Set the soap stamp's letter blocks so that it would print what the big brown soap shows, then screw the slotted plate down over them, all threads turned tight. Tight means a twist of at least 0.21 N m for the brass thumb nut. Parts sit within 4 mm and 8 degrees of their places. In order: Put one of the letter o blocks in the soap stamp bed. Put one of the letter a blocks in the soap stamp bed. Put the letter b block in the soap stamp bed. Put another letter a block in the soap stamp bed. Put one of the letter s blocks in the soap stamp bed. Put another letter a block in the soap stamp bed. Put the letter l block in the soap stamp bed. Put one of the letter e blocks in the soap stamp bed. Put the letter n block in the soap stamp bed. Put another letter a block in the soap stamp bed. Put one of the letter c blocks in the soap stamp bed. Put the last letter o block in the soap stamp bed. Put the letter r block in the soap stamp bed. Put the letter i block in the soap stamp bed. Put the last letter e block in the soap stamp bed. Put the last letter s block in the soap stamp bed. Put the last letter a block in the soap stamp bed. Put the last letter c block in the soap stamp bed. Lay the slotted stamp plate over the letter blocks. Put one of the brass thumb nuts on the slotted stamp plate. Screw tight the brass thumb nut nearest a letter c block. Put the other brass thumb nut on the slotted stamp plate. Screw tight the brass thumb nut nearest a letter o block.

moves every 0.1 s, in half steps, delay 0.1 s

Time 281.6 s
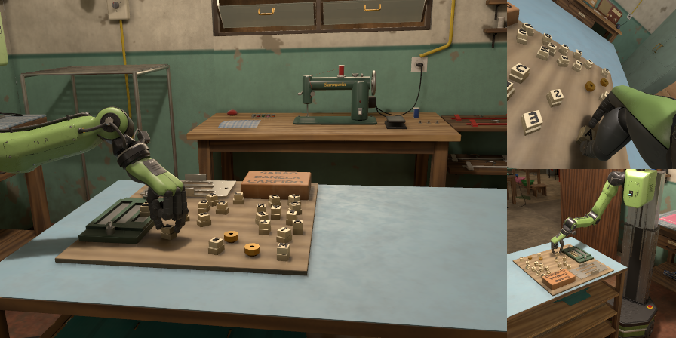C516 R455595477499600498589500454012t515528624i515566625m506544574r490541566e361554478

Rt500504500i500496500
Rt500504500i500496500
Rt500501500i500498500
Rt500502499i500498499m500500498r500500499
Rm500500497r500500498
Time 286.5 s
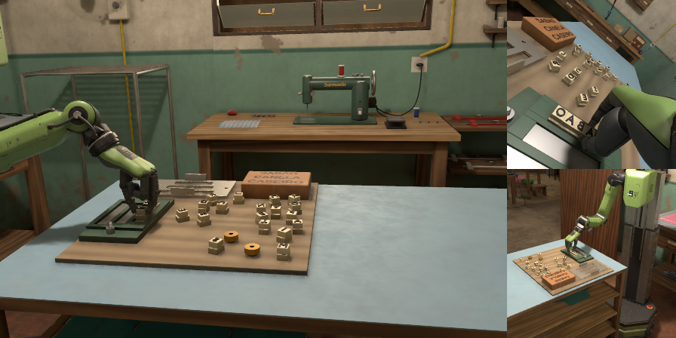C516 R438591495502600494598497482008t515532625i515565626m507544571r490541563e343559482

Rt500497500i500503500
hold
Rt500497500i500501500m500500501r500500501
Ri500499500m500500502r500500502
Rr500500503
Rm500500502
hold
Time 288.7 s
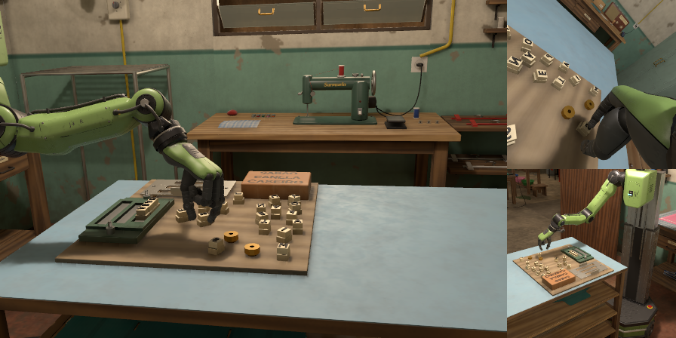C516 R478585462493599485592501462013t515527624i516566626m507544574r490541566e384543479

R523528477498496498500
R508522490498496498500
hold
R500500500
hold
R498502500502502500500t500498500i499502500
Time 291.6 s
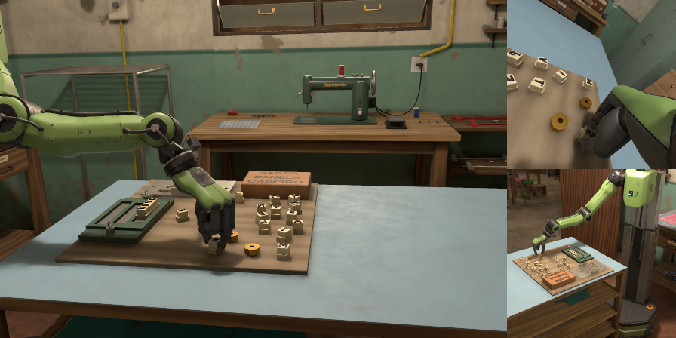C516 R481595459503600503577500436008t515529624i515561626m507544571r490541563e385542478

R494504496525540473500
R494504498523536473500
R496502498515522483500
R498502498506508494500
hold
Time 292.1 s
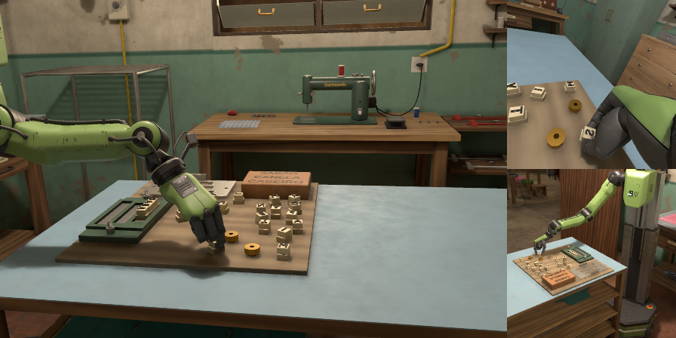C516 R480595458525595517556500417008t514530624i515561626m507544571r490541563e380545476

hold
R500500500500500500500t501502500i500498499
Rt500501500i500499500
Rt500499500i500501500
Rt500498500i500502500
Rt500497500i500504500
Rt500496500
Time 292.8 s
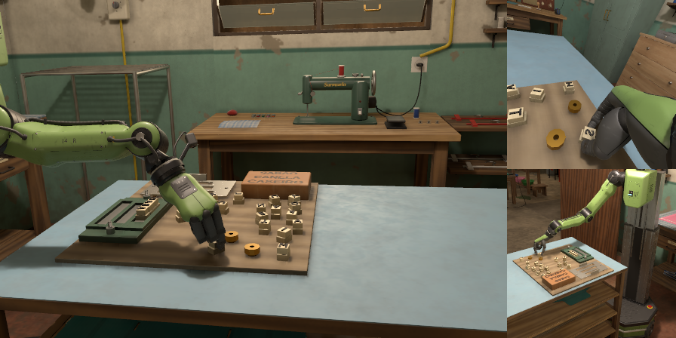C516 R480596458526595517556500417012t514527624i515563626m507544571r490541563e380545476

Rt500499500i499505500m500500501r500500501
Rm500500502r500500502
Ri500502500r500500503
Rm499500502
hold
R500492500t501500500
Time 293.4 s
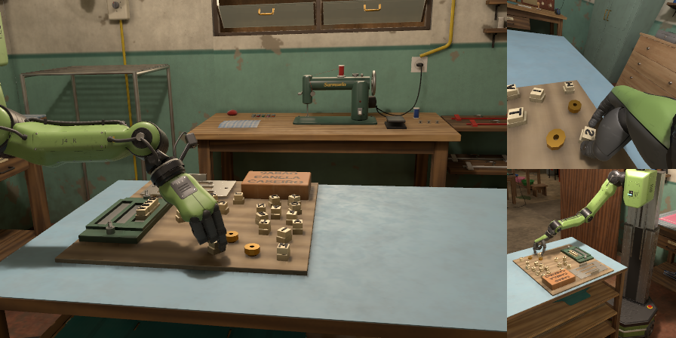C516 R480595458526595517556500417015t514526624i515568626m506544574r490541566e380545476

R500486502498498502500
R502480502489486513500
R506478504479472523500
R508484506471454529500
R506492506465440532500
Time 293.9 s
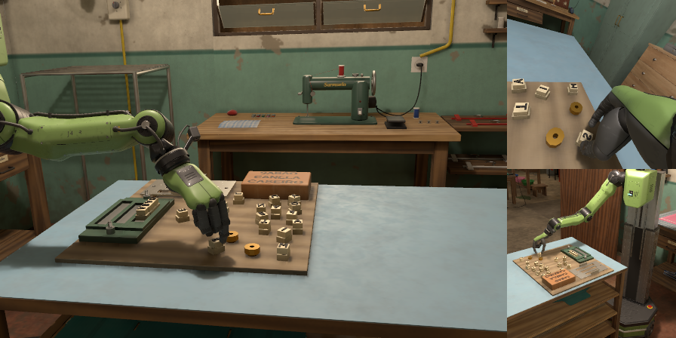C516 R481591459509599507571498429015t515526624i515568626m506544574r490541566e384542477

R504496508461434530500
R502500508461430524500
R500502510459430518500
R498502510457430512500
R496502508454430506500
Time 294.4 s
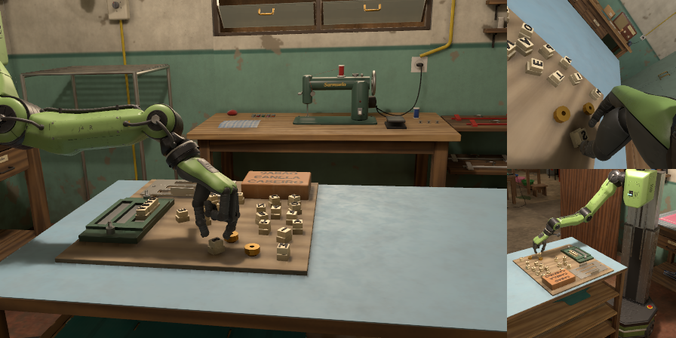C516 R481591459496595470599499485015t515526624i515568626m506544574r490541566e385543479

R494502508456436500500
R496502506472460499500
hold
R502500500498498500500
hold
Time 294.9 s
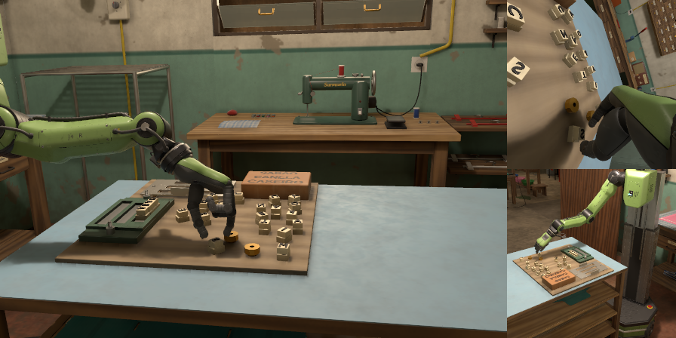C516 R481591459508587451599500516015t515526624i515568626m506544574r490541566e380546479

R498500500498498500500
R496502502488482497500
R494506504474466493500
R494508504467460490500
R494512504469462487500
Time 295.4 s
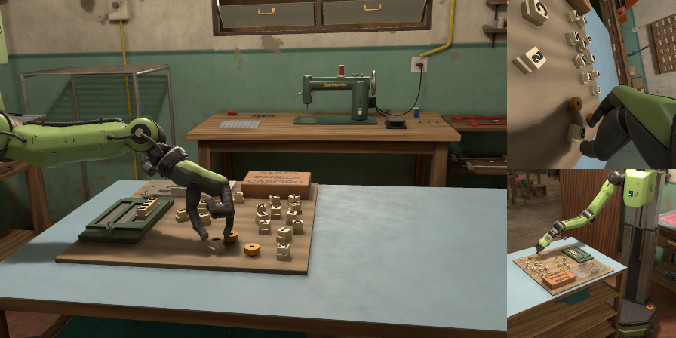C516 R480591460523577441593500536015t515526624i515568626m506544574r490541566e375548478

R496520502478472491500
R498524502490486494500
R500518502498494498500
hold
R498502500500500500500
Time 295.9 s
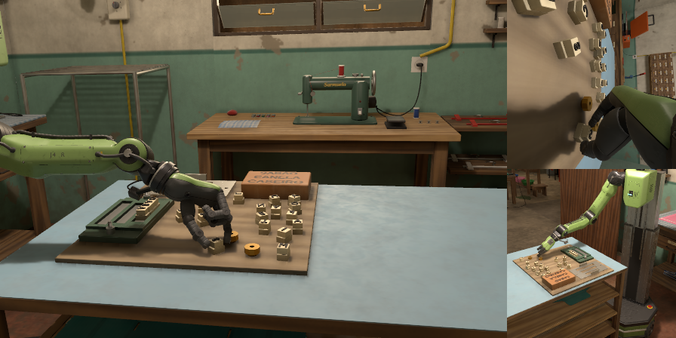C516 R480595460535569437588500548015t515526624i515568626m506544574r490541566e371550478

hold
Rt500504500i500495500
Ri500494500
Rt500504500i500494500
Rt499504500i500494500
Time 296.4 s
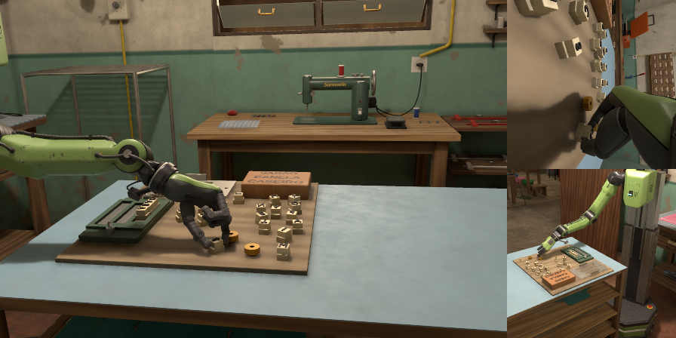C516 R480595460535569437588500548009t515529624i515563626m506544574r490541566e371550478

Rt500501500i500497499
Rt500502499i500496498m500500499r500500499
Rm500500498r500500498
Ri500498499m500500497r500500497
hold
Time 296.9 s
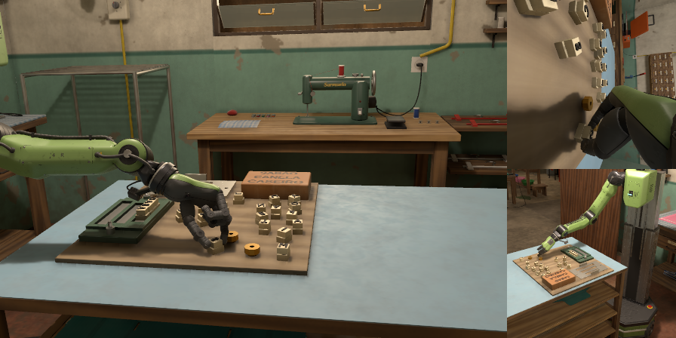C516 R480595460535569437588500548009t515529624i515562625m506544572r490541564e371550478

hold
R504498500516520507500
R508496498533540514500
R510496498541548514500
R508496498541550512500
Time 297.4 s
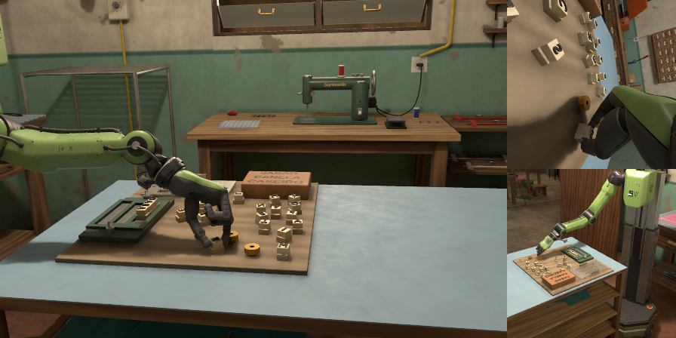C516 R481595460516583446596499527009t515529624i515562625m506544571r490541563e378547479

R504496496538552506500
R504496494536552502500
R502498492536554498500
R502498492536556496500
R500498492534556492500
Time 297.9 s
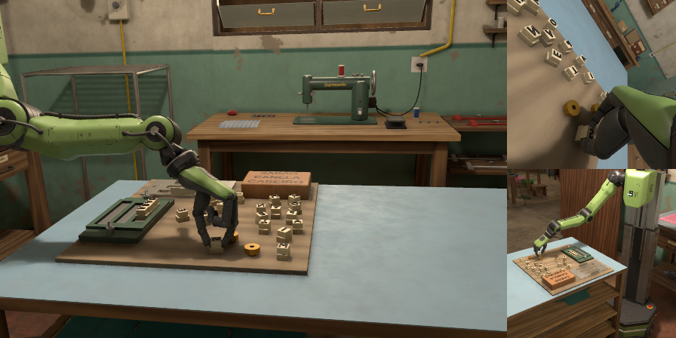C516 R481595459495597476597500478009t515529624i515562625m506544571r490541563e386542480

R500498492531554488500
R498500494531554484500
R498500494529552483500
R498500496518532489500
hold
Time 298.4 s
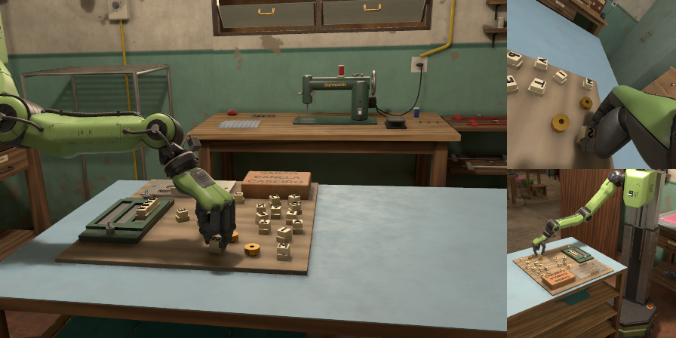C516 R481595459502600503578500438009t515529624i515562625m506544571r490541563e387541479

hold
Rt501502500i500498500
Rt500501500i500499500
Rt500499500i500501500
Rt500498500i500502500
Rt500497500i500503500
